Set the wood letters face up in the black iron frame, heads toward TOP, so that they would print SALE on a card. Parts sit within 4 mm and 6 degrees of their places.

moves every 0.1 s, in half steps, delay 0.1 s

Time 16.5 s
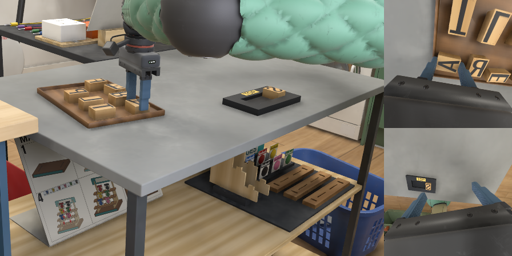C521 R562527628500600500536500593110e677491679 L480598534500600500444500583050e512524412

L501488497500500500490
L501476497
L504456500500502500500
L510442502500508500500
L529438512500528500500
L551446523500550500500
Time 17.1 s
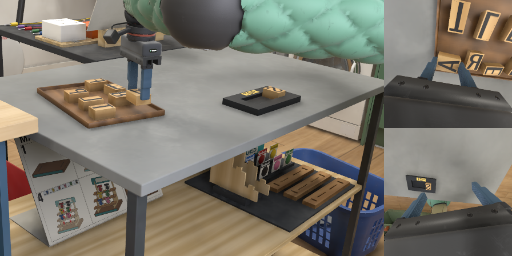C521 R562527628500600500536500593110e677491679 L481591534500600500446500584050e512521412

L573466536500574500500e496486531
L591484542500592500500
L597496546500598500500
L600496547501600497500
L601498548501602497500
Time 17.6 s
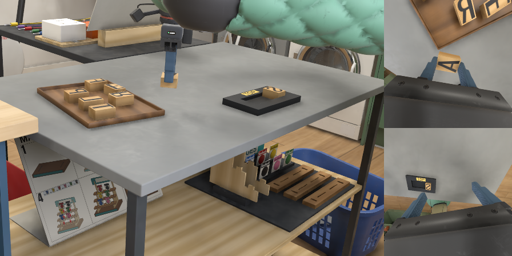C521 R563527628500600500536500593110e677491679 L500583544499600500512500599050e512517418

L601496548500600500500e494504562
L601498548500600500500
L598496548500600500500
L601498548501604497500
L598498548501602497500
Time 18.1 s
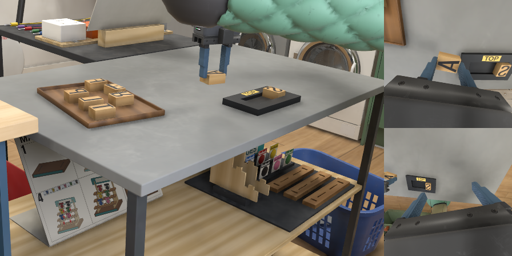C521 R562527628500600500536500593110e677491679 L526583557499600500587501549050e511518433

L601500548502602499500e502506576
L598500548500600500500e505504581
L596506544500596500500
L587514540500586500500
L561520529502562499500
